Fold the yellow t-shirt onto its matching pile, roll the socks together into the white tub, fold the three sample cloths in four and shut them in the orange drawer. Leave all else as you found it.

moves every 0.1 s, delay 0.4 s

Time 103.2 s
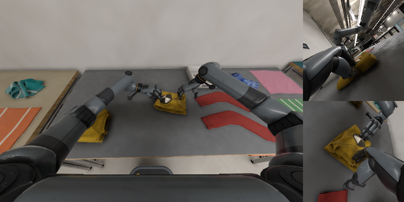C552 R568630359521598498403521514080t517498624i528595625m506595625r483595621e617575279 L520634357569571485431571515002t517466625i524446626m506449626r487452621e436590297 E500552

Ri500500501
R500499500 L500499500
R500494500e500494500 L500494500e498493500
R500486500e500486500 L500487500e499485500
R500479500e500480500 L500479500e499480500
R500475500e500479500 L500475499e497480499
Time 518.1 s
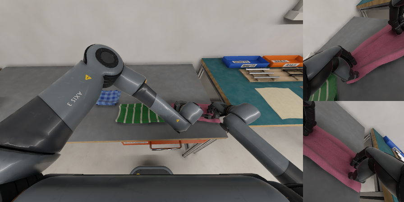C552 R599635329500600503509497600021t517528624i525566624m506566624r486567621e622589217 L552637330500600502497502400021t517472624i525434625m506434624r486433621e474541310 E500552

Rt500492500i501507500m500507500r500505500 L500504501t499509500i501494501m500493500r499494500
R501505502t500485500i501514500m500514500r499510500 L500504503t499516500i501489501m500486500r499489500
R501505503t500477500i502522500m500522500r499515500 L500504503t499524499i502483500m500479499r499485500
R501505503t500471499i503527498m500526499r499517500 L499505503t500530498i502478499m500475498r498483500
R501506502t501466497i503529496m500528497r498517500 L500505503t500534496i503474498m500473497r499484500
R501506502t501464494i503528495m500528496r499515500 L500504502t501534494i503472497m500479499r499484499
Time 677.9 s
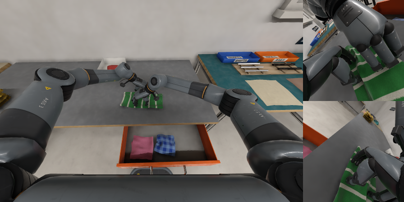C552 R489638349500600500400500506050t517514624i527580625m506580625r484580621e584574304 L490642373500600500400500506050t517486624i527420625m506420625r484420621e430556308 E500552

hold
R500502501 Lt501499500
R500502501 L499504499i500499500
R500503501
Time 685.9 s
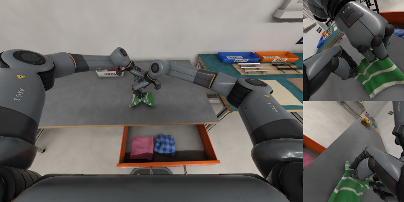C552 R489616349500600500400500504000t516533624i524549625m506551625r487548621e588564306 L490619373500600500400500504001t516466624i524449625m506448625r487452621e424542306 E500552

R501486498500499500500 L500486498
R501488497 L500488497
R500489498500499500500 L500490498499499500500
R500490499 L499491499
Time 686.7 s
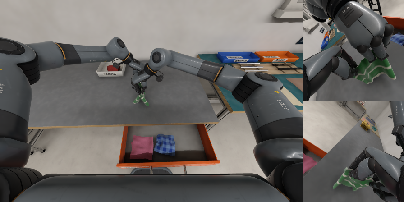C552 R490604347500600500400500501000t516533624i524549625m506551625r487548621e589558306 L490607371500600500400500500001t516466624i524449625m506448625r487452621e421534304 E500552

hold
hold
R500499500
hold
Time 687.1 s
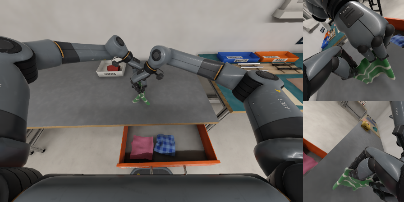C552 R490602347501600500400501500000t516533624i524549625m506551625r487548621e589557306 L489605371500600499400500500001t516466624i524449625m506448625r487452621e421533304 E500552

hold
hold
hold
hold
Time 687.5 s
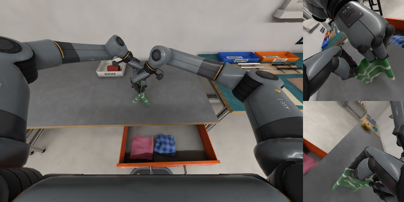C552 R490602347501600500400501500000t516533624i524549625m506551625r487548621e589557306 L489605371500600499400500500001t516466624i524449625m506448625r487452621e421533304 E500552

hold
hold
hold
hold
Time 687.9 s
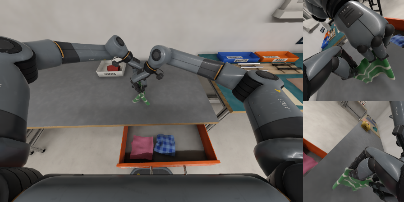C552 R490602347501600500400501500000t516533624i524549625m506551625r487548621e589557306 L489605371500600499400500500001t516466624i524449625m506448625r487452621e421533304 E500552

hold
hold
hold
hold
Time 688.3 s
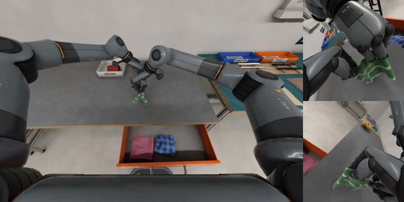C552 R490602347501600500400501500000t516533624i524549625m506551625r487548621e589557306 L489605371500600499400500500001t516466624i524449625m506448625r487452621e421533304 E500552

R506499494 L505499494
R511498488 L511498489
R514497485 L515497485501500500500
R516497484 L516496484501500499500
R517497483500500499500 L517497483
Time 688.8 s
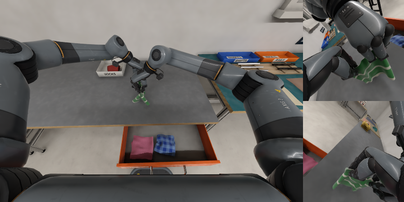C552 R490602347501600500400501500000t516533624i524549625m506551625r487548621e589557306 L489605371500600499400500500001t516466624i524449625m506448625r487452621e421533304 E500552

R517497482 L518497482500500499500
R519497481499500498500 L519498481500500498500
R521498479 L521498480
R522498478499500498500 L522498479500500498500e503491499
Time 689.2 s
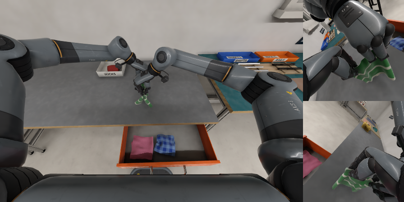C552 R496601341500600500400500500000t516533624i524549625m506551625r487548621e596556303 L495604365500600500400500500001t516466624i524449625m506448625r487452621e420531303 E500552

R523498478 L523498478500500498500e503492499
R524499478500500498500 L524499477500500497500e503495500
R525500477500499497500 L525500476500500497500e504497501
R525500476499499497500 L526500476500500497500
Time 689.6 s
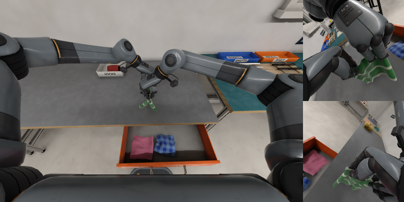C552 R504600333503600500400503500000t516533624i524549625m506550625r487548621e605554297 L504603357502600500400502500001t516466624i524449625m506448625r487452621e420528302 E500552

R526501475499500497500 L527500475500500497500
R527501474500500496500 L527500474500500496500
R528501473500500496500 L527501473500500496500
R528501474499500496500 L528502473500500496500
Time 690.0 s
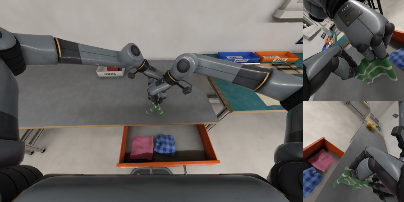C552 R514600323506600501400506500000t516533624i524549625m506550625r487548621e615551289 L514603348506600500400506500001t516466624i524449625m506448625r487452621e421525302 E500552

R528501474499500495500 L529502473500500495500
R529501475499500495500 L529502474500500495500
R530502476499500495500 L529502475500500495500
R531502477499500495500 L530502476500500495500
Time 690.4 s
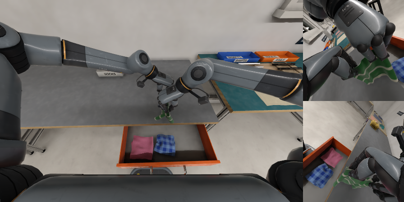C552 R526600312510599501401510500000t516533624i524549625m506550625r487548621e624546277 L526603337511599500401511499001t516466624i524449625m506448625r487452621e424525303 E500552

R531502478500500495500 L531502478500500495500
R531502480500500495500 L532502480500500495500
R532503482499500495500 L532503482500500495500
R533503483499500495500 L532503483500500495500
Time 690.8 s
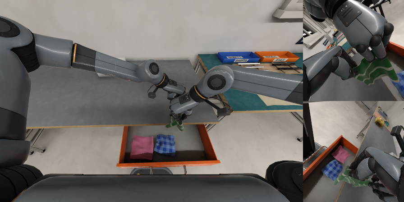C552 R539601301517599500401517500000t516533624i524549624m506550625r487548621e630539262 L539604325517598501402517499001t516466624i524449625m506448625r487452621e430525305 E500552

R533503484500500495500 L532503484500500495500
R533504485500500495500 L533504485500500495500
R533504486499500495500e487482467 L532504486500500495500
R529504489499500495500e495499472 L528504488500500495500
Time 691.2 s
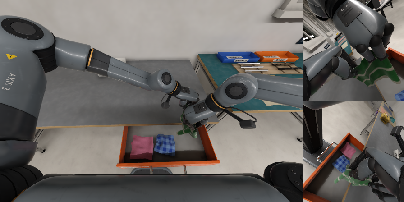C552 R553602293524597500403524500000t516533624i524549624m506550625r487548621e631527244 L553605317524597500403524499001t516466624i524449625m506448625r487452621e439527308 E500552

R524504492500500496500e500511477 L524504491500500496500
R521504493500500497500e500511479 L522504493500500496500
R524504492500500496500e495504479 L524504493500500496500
R527505492500500496500 L527505492500500496500
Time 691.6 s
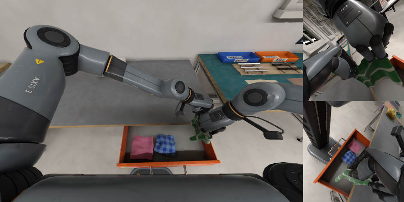C552 R568603286531595500405531500000t516533624i524549624m506550625r487548621e626516227 L568606310531595500405531500001t516466624i524449625m506448625r487452621e450532311 E500552

R529505493499500496500 L528505493501500496500
R529506495499500496500 L527506495500499496500
R526507496500500496500 L526506497500499496500
R524507497500500497500 L524507498500500497500
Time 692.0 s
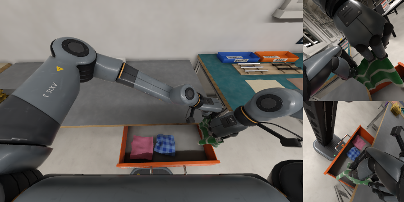C552 R578605283536593500407536500000t516533624i524549624m506550625r487548621e624520217 L578608307536593500407536500001t516466624i524449625m506448625r487452621e457538312 E500552

R522507498500500497500 L522507498500500497500
R521507498500500497500 L520508498
R519507499 L519508499501500498500
R516507499500500498500 L517507500501500498500
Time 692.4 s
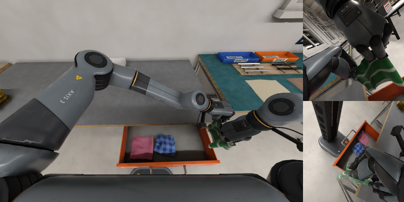C552 R591608280541591500409541500000t516533624i524549624m506550625r487548621e621517211 L591611304541591500409541499001t516466624i524449625m506448625r487452621e466546311 E500552

R510505499 L510504500500500498500
hold
L499500500
hold
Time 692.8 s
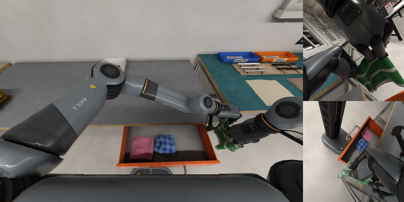C552 R600611280544590500410544500000t516533624i524549624m506550625r487548621e620516210 L600614304544590500410544500001t516466624i524449625m506448625r487452621e474554309 E500552

hold
hold
hold
hold
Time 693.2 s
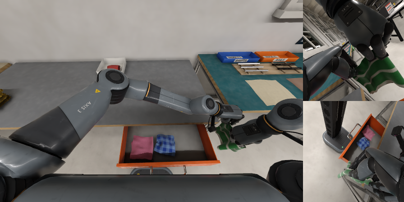C552 R603613279545589500411545500000t516533624i524549624m506550625r487548621e620516210 L603615304545589500411545500001t516466624i524449625m506448625r487452621e475558308 E500552

hold
hold
hold
hold
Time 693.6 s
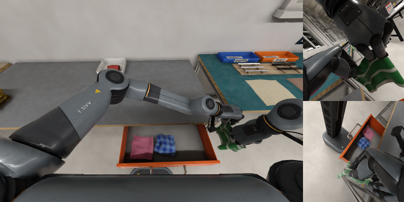C552 R603613279545589500411545500000t516533624i524549624m506550625r487548621e620516210 L603615303545589500411545500001t516466624i524449625m506448625r487452621e475558308 E500552

hold
hold
hold
hold
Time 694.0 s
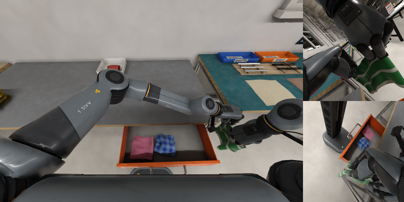C552 R603613279545589500411545500000t516533624i524549624m506550625r487548621e620516210 L603615303545589500411545500001t516466624i524449625m506448625r487452621e475558308 E500552

hold
hold
hold
hold
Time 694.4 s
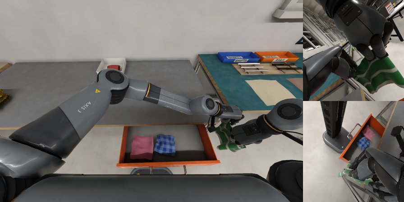C552 R603613279545589500411545500000t516533624i524549624m506550625r487548621e620516210 L603615303545589500411545500001t516466624i524449625m506448625r487452621e475558308 E500552

hold
R500500500 L500500500
R503503500 L503503500
R507507500500500499500 L507507500
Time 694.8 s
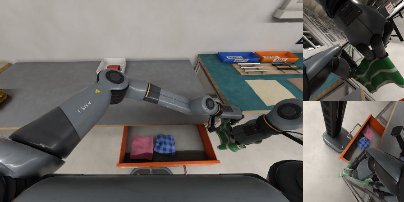C552 R603613279545589500411545500000t516533624i524549624m506550625r487548621e620516210 L603615303545589500411545500001t516466624i524449625m506448625r487452621e475558308 E500552

R509509501 L509509500
R509510501 L509510501
R507511500 L507512501
R505512500 L505513500
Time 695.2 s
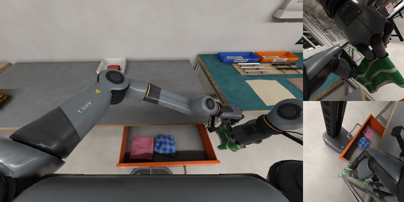C552 R603613279545589500411545500000t516533624i524549624m506550625r487548621e620516210 L603616304545589500411545500001t516466624i524449625m506448625r487452621e476558308 E500552

R502514500 L502514500
R500516500 L500516501
R498518500 L498518501
R496518500 L497518500
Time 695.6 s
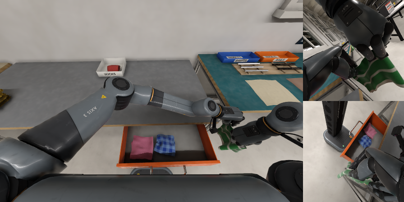C552 R607618280545589500411545500000t516533624i524549624m506550625r487548621e621517213 L607620304545589500411545500001t516466624i524449625m506448625r487452621e479563305 E500552

R495517499 L495518501
R494516499 L493517501
R490515500 L490515500500499500500
R486513500 L486514500
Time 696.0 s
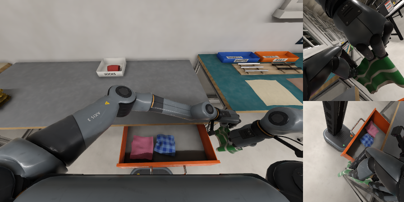C552 R607624280545589500411545500000t516533624i524549624m506550625r487548621e624518218 L607627304545589500411545500001t516466624i524449625m506448625r487452621e480571303 E500552

R482512500 L482513500
R480512499 L480512500
R479512499 L480512501
R479512499 L480513501
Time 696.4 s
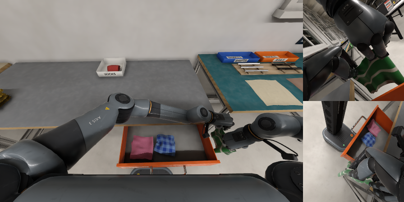C552 R604632280546589500411546500000t516533624i524549624m506550625r487548622e627520224 L604634304546589500411546500001t516466624i524449625m506448625r487452621e477578301 E500552

R480513499 L480513500
R481513499 L480513499500500501500
R481512499500500501500 L481513500
R481512499501500502500 L481514500500500502500
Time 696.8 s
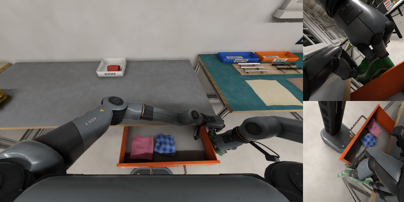C552 R596637280546589500411546500000t516533624i524549624m506550625r487548622e629524230 L597640303546589501411546499001t516466624i524449625m506448625r487452621e469583301 E500552

R481513499 L482514500
R482514499500500502500 L482514500500501502500
R482514499 L482514500500500502500
R483514499500500502500 L483514500500500502500
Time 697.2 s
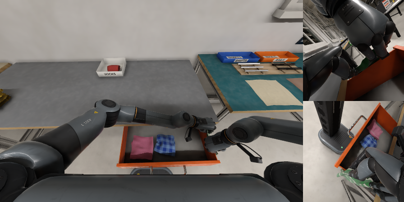C552 R588643279545589500411545500000t516533624i524549624m506550625r487548622e632529238 L588646303545589501411545499001t516466624i524449625m506448625r487452621e461587300 E500552

R483514498500500502500 L484515500500500502500
R484514498500500502500e499513519 L484515499500500502500
R485514498500500502500 L484515499500500502500
R485514499500500503500 L485514500500500502500
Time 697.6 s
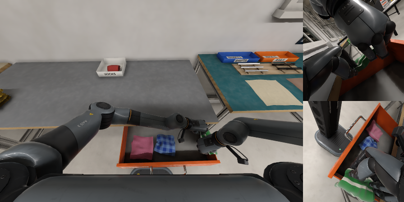C552 R580649279543590500410543500000t516533624i524549624m506551625r487548622e633535246 L580652303543590500410543499001t516466624i524449625m506448625r487452621e455589299 E500552

R485514498500500503500 L485514500500500503500
R486513498500500502500 L486513499500500503500
R486512498500500502500 L486513499500500502500
R486511498500500503500 L485512500500500502500
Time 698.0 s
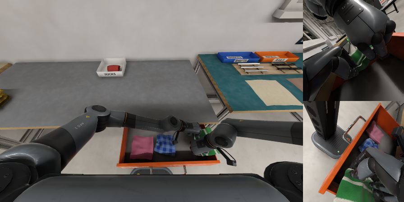C552 R573656279540592500408540500000t516533624i524549624m506550625r487548622e632542255 L573658302540592500408540499001t516466624i524449625m506448625r487452621e450592297 E500552

R486510498 L486511500500500503500
R486510498500500502500 L487510500500500503500
R487509499500500503500 L487509500500500502500
R488508499 L488509499500500502500
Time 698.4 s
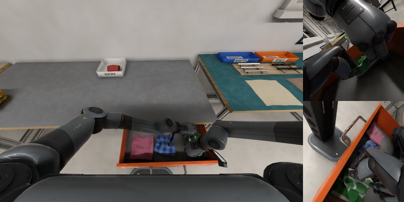C552 R566662278537593500407537500000t516533624i524549624m506550625r487548622e631548260 L567664302537593500407537499001t516466624i524449625m506448625r487452621e446593296 E500552

R489507498501500502500 L488507500501500502500
R489506498501500502500e497507507 L489506500500500502500
R490505499500500502500e497506507 L490505500500500502500
R492504500500500502500e497505506 L491505501500500502500
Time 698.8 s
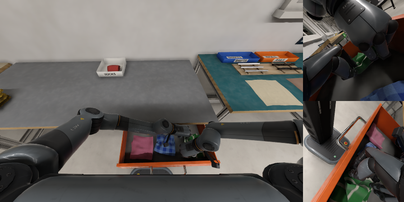C552 R560666278533594500406533499000t516533624i524549624m506550625r487548622e630554265 L561669301533594500406533499001t516466624i524449625m506448625r487452621e443594296 E500552

R495502500e499503502 L494503501
hold
hold
hold
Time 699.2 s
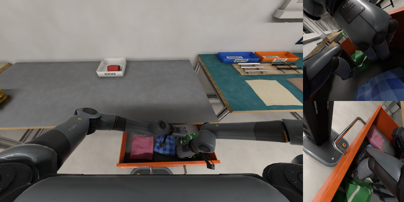C552 R555669277531595500405531500000t516533624i524549624m506550625r487548622e628558268 L556671301531595500405531499001t516466624i524449625m506448625r487452621e441593296 E500552

R503493499500501502500 L503493500500501502500
R505485499499501504500 L506485500500501504500
R508480499499500506500 L509479500500501506500
R509478499500500507500 L509477499500501507500
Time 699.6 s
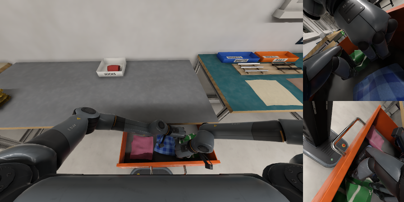C552 R554669277530595501405530500000t516533624i524549624m506551625r487549622e628559269 L554672301530595500405530499001t516466624i524449625m506448625r487452621e440593296 E500552

R510477500500500508500 L510476499500500508500e539439525
R511477500500500510500 L511476500500500510500e543437518
R513477500500500511500 L512476500500500511500e546437509
R514479500500500510500 L512478499500500511500
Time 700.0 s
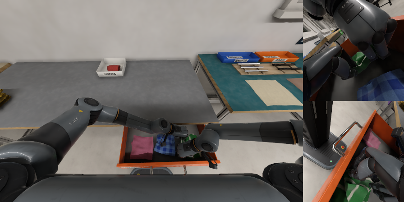C552 R556664277525597500403525500000t516533624i524549624m506550625r487549622e630553264 L556667301525597500403525500001t516466624i524449625m506448625r487452621e445582303 E500552

R513481501500500510500 L513480499500500511500
R512483501500500510500 L512482500500500510500
R512486501501501509500 L511485500500501509500
R509489501501500507500 L509489500500501507500
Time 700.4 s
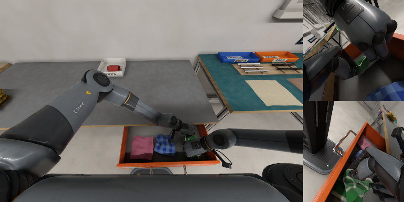C552 R560655277511599499401511500000t516533624i524549625m506551625r487548622e633543252 L560658301511599500401511500001t516466624i524449625m506448625r487452621e462558311 E500552

R505493501500500504500 L505493500500500504500
hold
hold
hold
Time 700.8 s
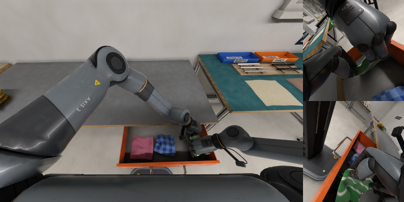C552 R565647277497600499400497500000t516533624i524549625m506551625r487548622e633536242 L564650302496600500400496500001t516466624i524450625m506448625r487452621e478540307 E500552

hold
L500500499
R497502500501500499500 L497501500500500499500
R494503500501500497500 L494503500500500497500
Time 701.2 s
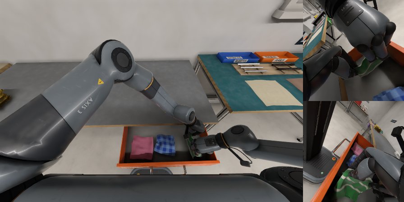C552 R566646278493600499400493500000t516533624i524549625m506551625r487548621e633534240 L566648302493600500400493500001t516466624i524450625m506448625r487452621e482536305 E500552

R491504500500500495500 L492504500500500495500
R490505500500500494500 L490505500500500495500
R490507500500500494500 L490507500500500494500
R490508500500500494500 L490508500500500494500
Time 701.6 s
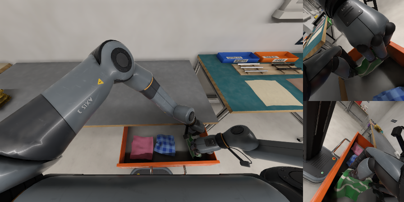C552 R565646278494600500400494500000t516533624i524549625m506551625r487548621e633534241 L565649302494600500400494500001t516466624i524450625m506448625r487452621e481537306 E500552

R489509500500500494500 L490509501500500494500
R489510500500500494500 L489511500500500493500
R489511499500500494500 L489512500500499493500
R489512499500500493500 L489513501500499493500
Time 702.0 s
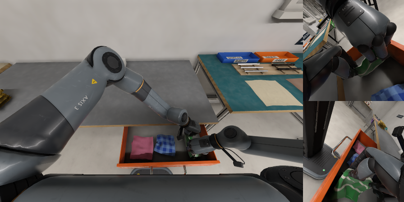C552 R562648278502600500400502500000t516533624i524549625m506551625r487548621e634538244 L562651302501600500400501500001t516466624i524450625m506448625r487452621e472543309 E500552

R490514500500500493500 L490514501500500493500
R491516500499500493500 L489516501500500494500
R492517499499500494500 L491517500500500494500
R493516499500500495500 L493518501501500495500
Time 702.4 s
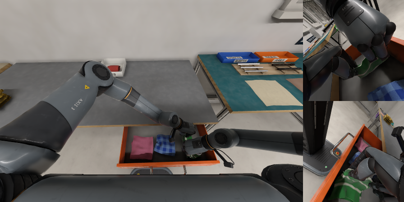C552 R558653278511599501401511500000t516533624i524549625m506551625r487548621e633543252 L558656301511599500401511500001t516466624i524450625m506448625r487452621e460555311 E500552

R496515499500500495500 L495517501501500496500
R498515499500500496500 L498515500500500496500
R500514499500500497500e494511511 L500514500500500496500
R500513499500500497500 L500514501500500497500
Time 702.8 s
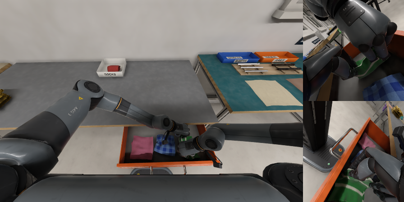C552 R554660277521598500402521500000t516533624i524549624m506551625r487548621e631551262 L554662301521598500402521500001t516466624i524449625m506448625r487452621e447572308 E500552

R500511499 L499512501500500498500
R500509499500500498500 L499511501500499499500
R501506500
hold
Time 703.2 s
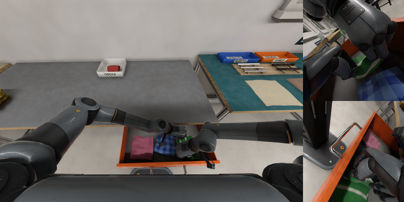C552 R553666278526596500404526500000t516533624i524549624m506551625r487548622e629556267 L553668301527596500404527500001t516466624i524449625m506448625r487452621e441585301 E500552

hold
R500500500
hold
hold
